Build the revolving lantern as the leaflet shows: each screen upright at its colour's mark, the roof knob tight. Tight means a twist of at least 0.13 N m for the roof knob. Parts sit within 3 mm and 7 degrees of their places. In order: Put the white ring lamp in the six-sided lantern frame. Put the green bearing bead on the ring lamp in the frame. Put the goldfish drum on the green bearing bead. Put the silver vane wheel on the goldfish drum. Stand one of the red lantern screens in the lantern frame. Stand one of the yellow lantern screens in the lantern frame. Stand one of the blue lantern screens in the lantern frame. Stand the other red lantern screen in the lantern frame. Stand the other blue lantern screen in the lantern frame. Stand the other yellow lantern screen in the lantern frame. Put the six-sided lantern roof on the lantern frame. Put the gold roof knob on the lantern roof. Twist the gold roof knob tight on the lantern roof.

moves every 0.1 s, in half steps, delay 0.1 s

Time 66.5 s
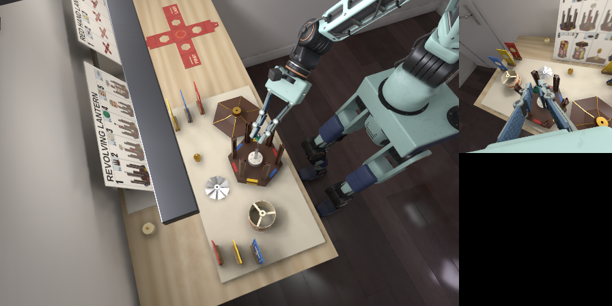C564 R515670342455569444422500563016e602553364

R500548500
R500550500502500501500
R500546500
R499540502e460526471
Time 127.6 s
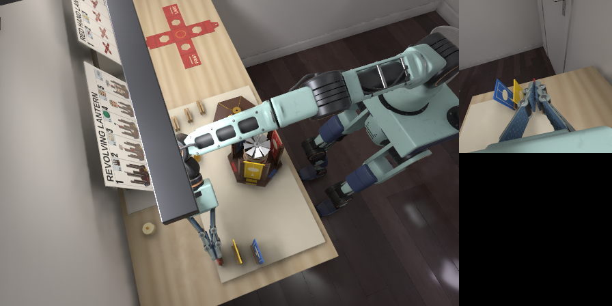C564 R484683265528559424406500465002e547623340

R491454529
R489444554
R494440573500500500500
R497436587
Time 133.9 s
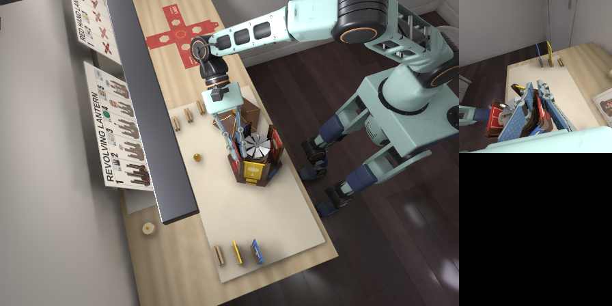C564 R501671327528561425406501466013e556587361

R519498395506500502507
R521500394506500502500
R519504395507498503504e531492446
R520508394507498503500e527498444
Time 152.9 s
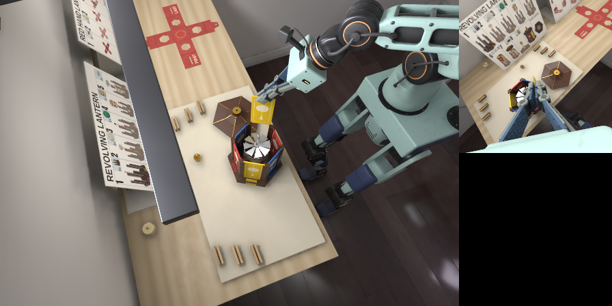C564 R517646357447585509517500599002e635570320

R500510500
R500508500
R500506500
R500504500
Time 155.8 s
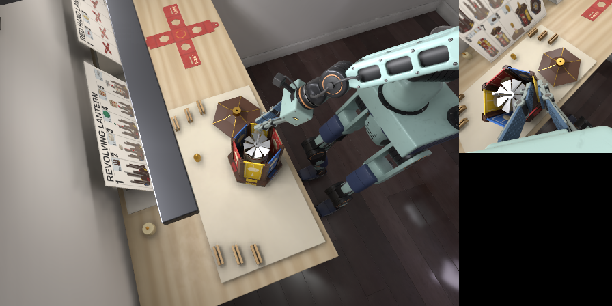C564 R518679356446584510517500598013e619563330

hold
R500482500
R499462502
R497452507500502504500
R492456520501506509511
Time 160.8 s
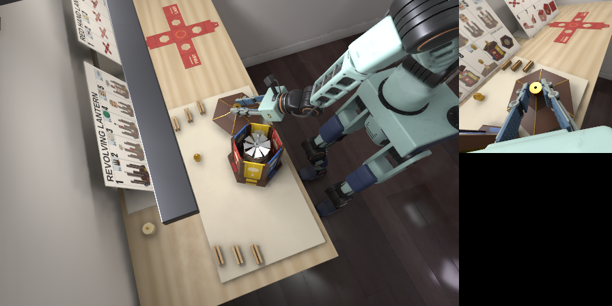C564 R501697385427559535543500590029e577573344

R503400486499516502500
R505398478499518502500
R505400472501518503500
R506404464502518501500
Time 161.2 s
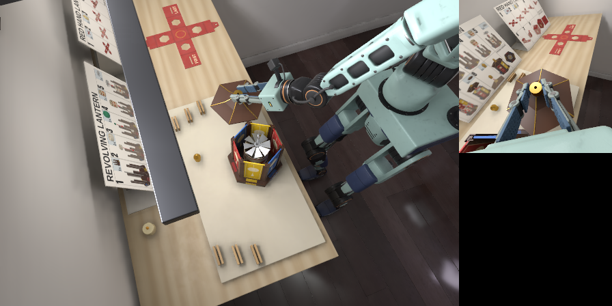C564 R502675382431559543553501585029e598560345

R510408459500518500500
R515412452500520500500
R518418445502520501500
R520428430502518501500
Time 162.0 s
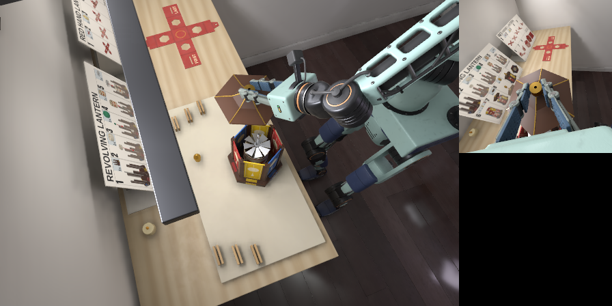C564 R510641357445559559574501568029e613553352

R523532417502514501500
R516546444502510501500
R509548471
R505536489
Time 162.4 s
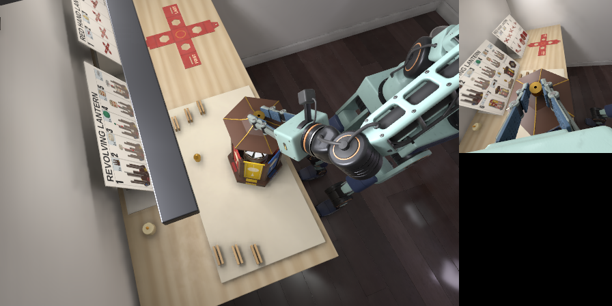C564 R515646340452558565580500560029e611560338

R502520496
R500508500
R500504500
hold
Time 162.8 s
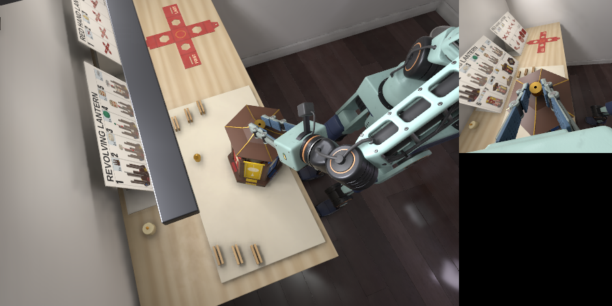C564 R515652338452559565580500560029e610562334

hold
hold
R501502503
R501506503
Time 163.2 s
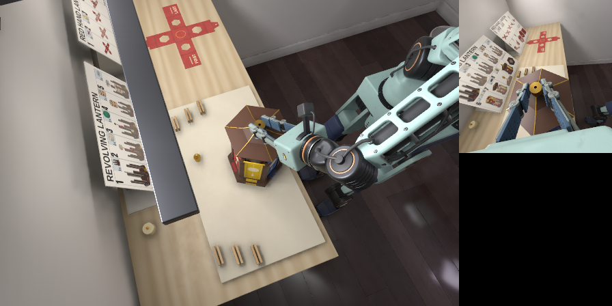C564 R515652338452559565580500560029e610562334

R501508503
R500510500
R500510500
R500510500
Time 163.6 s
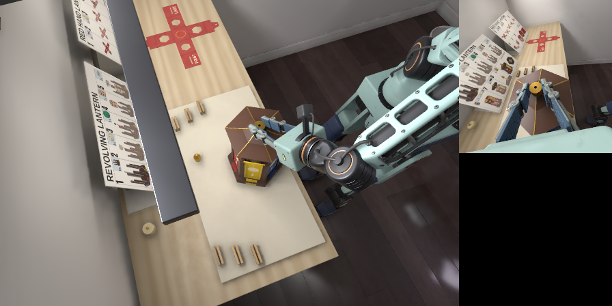C564 R515654339452559565580500560029e609562334

R500510500
R500508500
R500504500
hold
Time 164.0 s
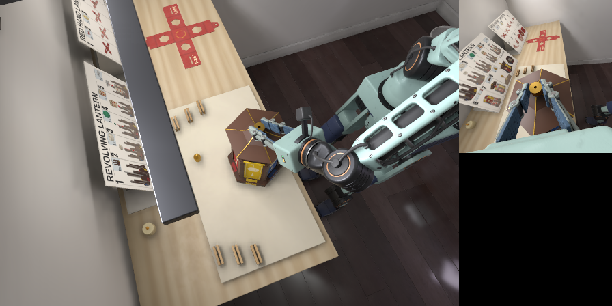C564 R515656339452559565580500560029e609563333

hold
hold
R500512500501502503500
R500524500e498514478
R500532500e498518473
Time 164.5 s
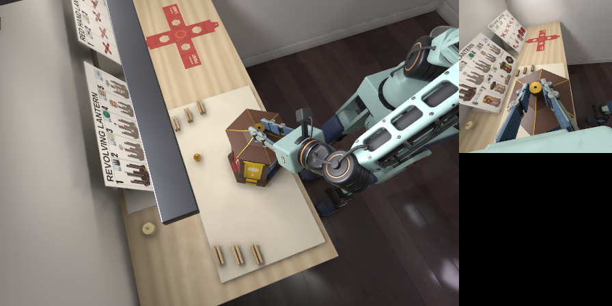C564 R515658339452558566581501559029e608564332

R500536500
R502534501
R500530500
R500522500
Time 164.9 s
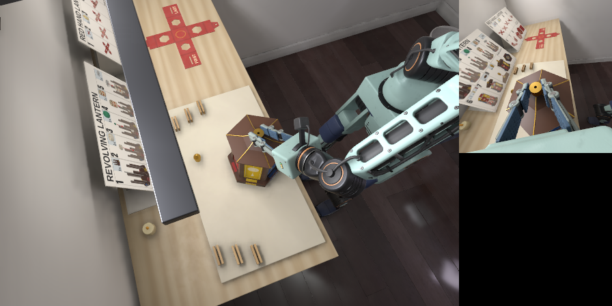C564 R516665339452558566581501559029e608567327

R500514500
R500508500
R499504502500500500511
hold
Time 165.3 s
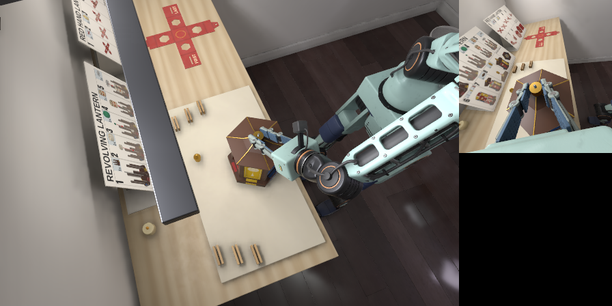C564 R516668339452558566581501559029e607569325

hold
hold
hold
hold
R500482500
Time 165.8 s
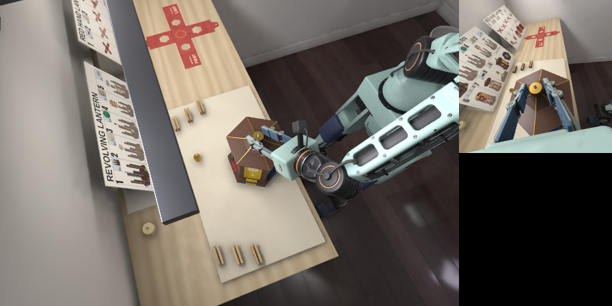C564 R516668339452558566581501559040e607569325

R498464499
R482456501493502495500
R461460506487506490500
R435480510478508485500
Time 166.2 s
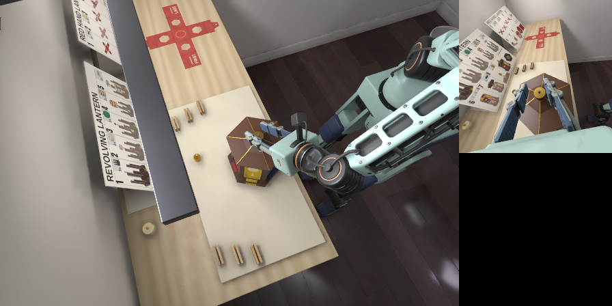C564 R513661339454561564581501558040e607566329

R417504512473508482500
R411522511471510482500
R416532511471510482503
R423538510468508483500
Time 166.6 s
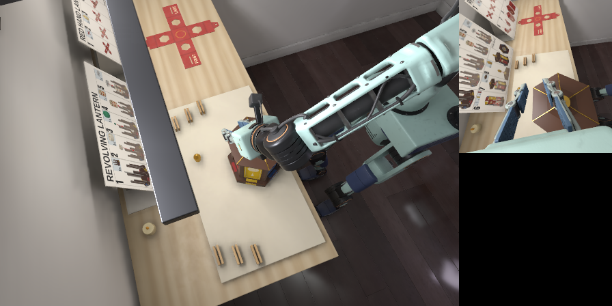C564 R496662341468578554586500551040e593568334

R429544510467508485500
R432550509467508486500
R435556506467510486500
R439562506465510486500
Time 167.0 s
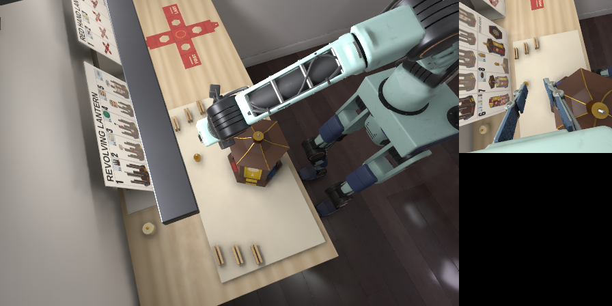C564 R480672343483592535589500545043e574576341

R444568505467508486500
R448580505467508486500
R455590503466510488500
R469584502473508491500
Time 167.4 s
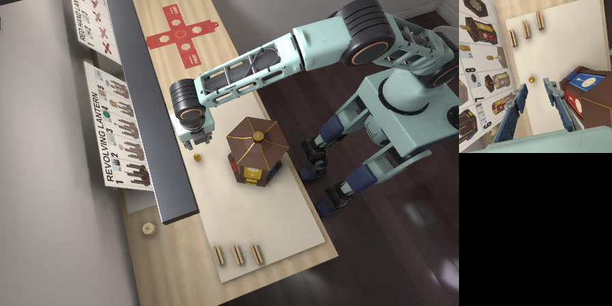C564 R468687344495599512592499538043e556591352

R483574500481504494500
R493550495490502498500
R498528499
R500512500
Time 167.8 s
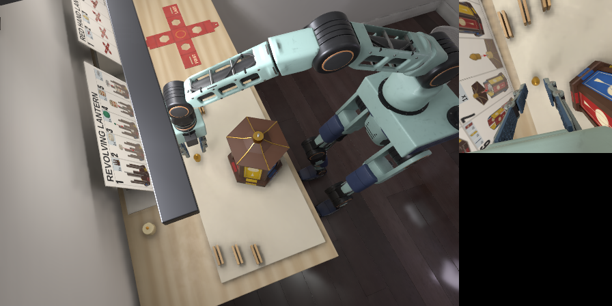C564 R464701344500600501594500535043e547603358

R503506499
hold
hold
hold
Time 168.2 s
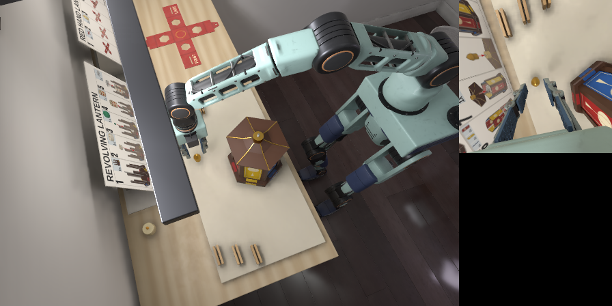C564 R465702344499600501594500535043e547603358

R501516498
R501532498498500499500
R502540496
R499538497
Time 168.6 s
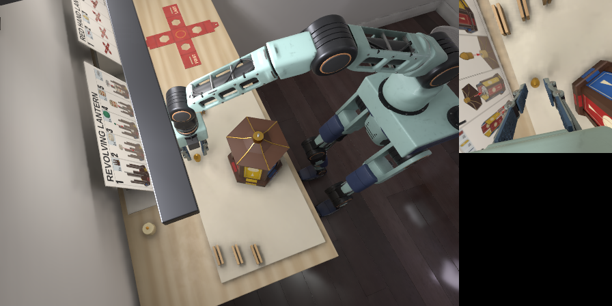C564 R465706344500600500594500535043e546604358

R499528497e499514491
R500518500
R502508501
R499504502
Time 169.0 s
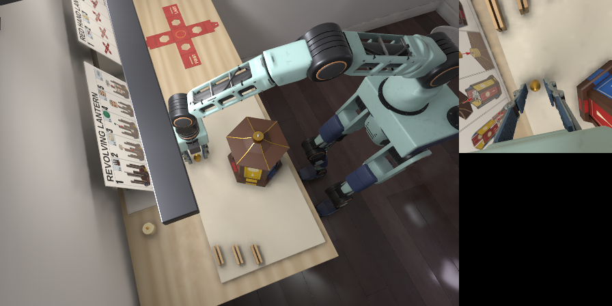C564 R465712344500600500594500535043e545608357

hold
hold
R500500500500500500471
hold
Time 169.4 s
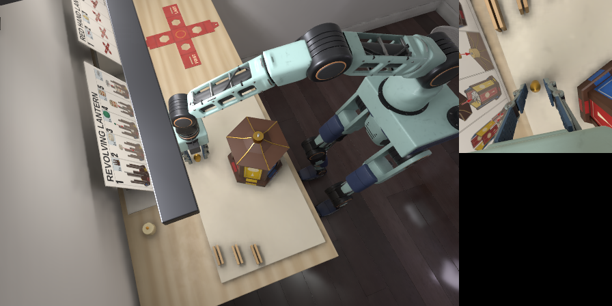C564 R465712344500600500594500535043e545608357

hold
hold
hold
hold
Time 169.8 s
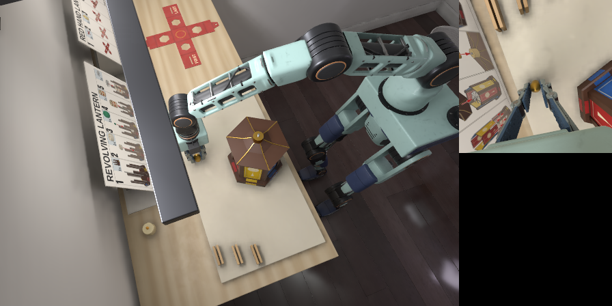C564 R465712344500600500594500535023e545608357

hold
hold
R500480500500498500500
R502458501500494500500
R507430499500488500500
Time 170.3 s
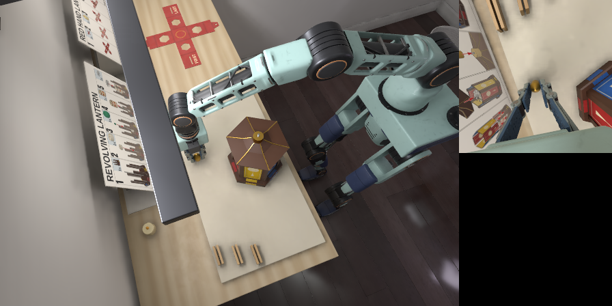C564 R465709344500600500593500536023e546607357

R515414500500482500500
R527400498500476500500
R538402498501472498500
R547404495501470498500
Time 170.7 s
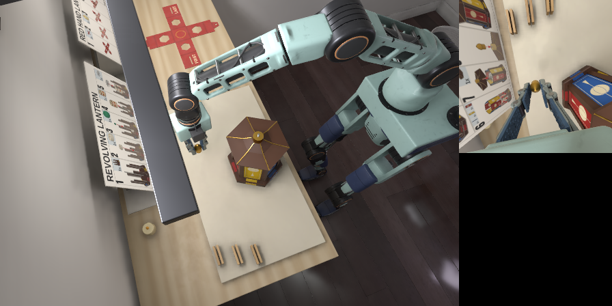C564 R469690343499600500587501550023e551595359

R558412496501468498500
R569418494499468497500
R576424494499470497500
R580432494501470498500
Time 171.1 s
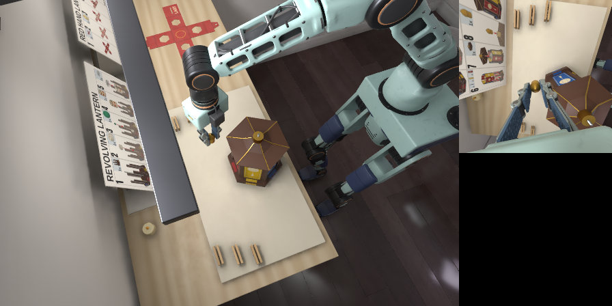C564 R482671342499600499572501569023e563577362

R587440494501470498500
R592450492502472496500
R594456491500474496500
R583472493499482497500
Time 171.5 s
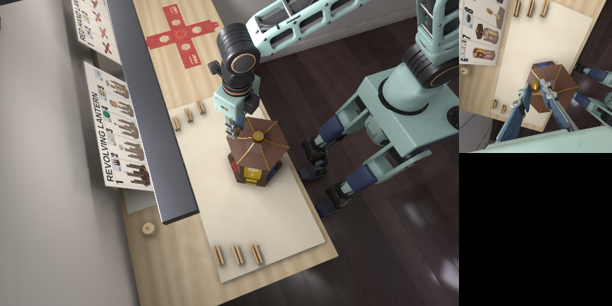C564 R501659341499600500556501583023e580563365

R567486495501490498500
R540498497501494498500
R519504497
R507506499
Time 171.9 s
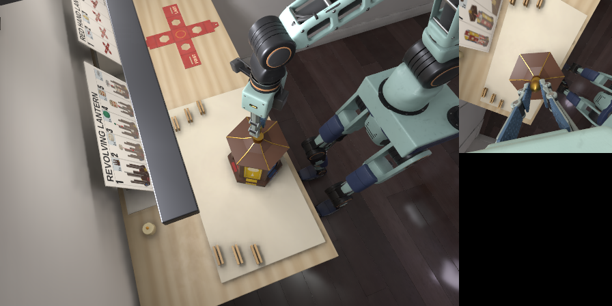C564 R514656340499600500549501587023e592556368

hold
hold
hold
R503508499
R505514498
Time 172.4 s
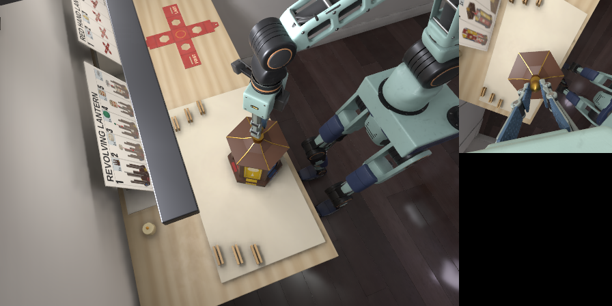C564 R514657340500600499549501587023e592556368

R505512498
R502506501
hold
hold
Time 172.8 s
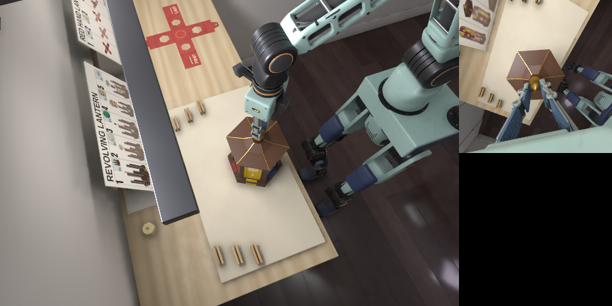C564 R515659340500600500549501587023e592556368

hold
R498502499
R496502500
R496506500
R500508500
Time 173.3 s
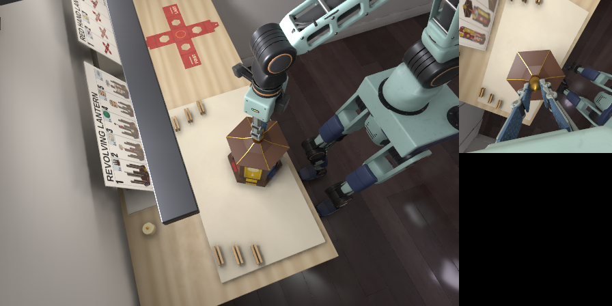C564 R515659340500600499549501587023e592556368

R500510500
R500508500
hold
hold
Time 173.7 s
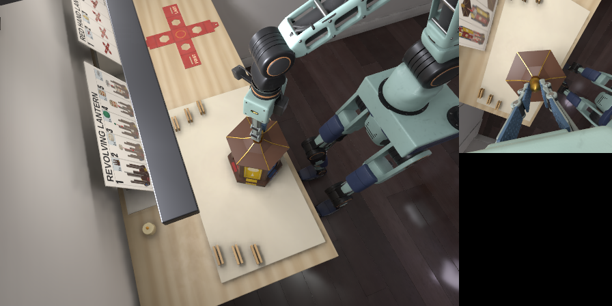C564 R515661340500600499549501587023e591557368

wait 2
R498504499
R498508499500508500500e499502491
R498508499500546500500e502502486
R498508499500586500500
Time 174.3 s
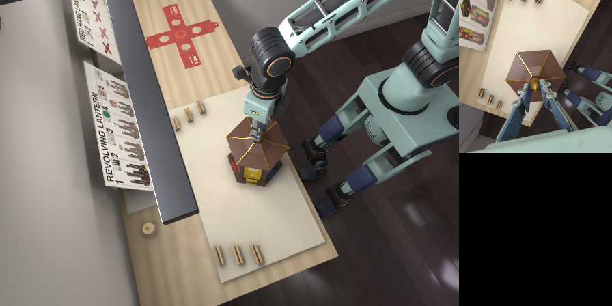C564 R515661340500600499551501586023e591557367

R498508499498604499500
R498508499498608499500
R498508499500606500500
R498508499500608500500
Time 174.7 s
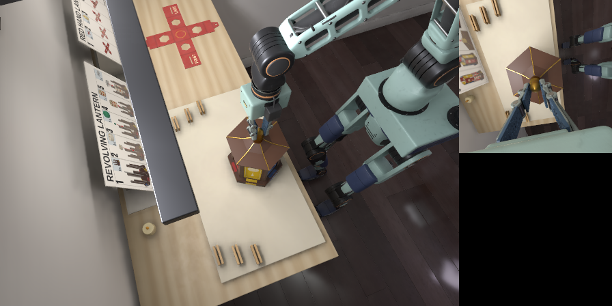C564 R515661340500600499595500532023e592557364

R498508499498610499500
R498508499498608499500
R500508500500606500500
R500508500500606500500
